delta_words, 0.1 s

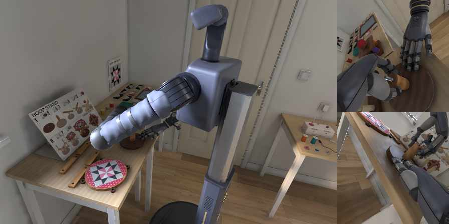R -32 823 1081, -27 95 -13, -86 -30 -42, 30, tips 56 104 74, 27 144 96, 4 153 102, -18 145 97, -39 121 88. L -167 718 1029, -1 100 0, -26 0 -96, 29, tips 15 -22 125, 24 -66 126, 6 -66 126, -10 -40 66, -21 -39 60. Base. Camera 1650, 4 48 88, 100 -8 0

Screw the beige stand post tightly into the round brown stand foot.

R right 2 down 4 tipright 1 close 15i500500500m500492508r500500499l499502497 L down 1 cw 17 close 17t501485497i499504499m500504498r500500497l500500497 B500500500
